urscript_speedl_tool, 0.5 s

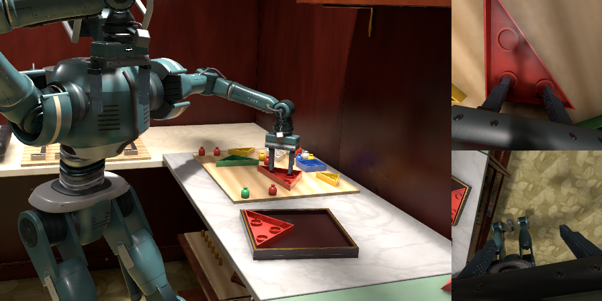R -203 200 1058, 0 100 0, -61 0 -79, 110. L 208 557 1785, 0 100 -1, -90 1 44, 58. Base. Camera 600, 1 27 96, 100 -3 0

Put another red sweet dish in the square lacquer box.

speedl(in_tool([0.000, 0.000, 0.000, 0.00, 0.00, 0.00]), a=5) # right
rq_move(0) # right
speedl(in_tool([-0.001, 0.000, 0.025, 0.00, 0.00, 0.00]), a=5) # left
rq_move(120) # left
set_base([0.000, 0.000, 0.000])
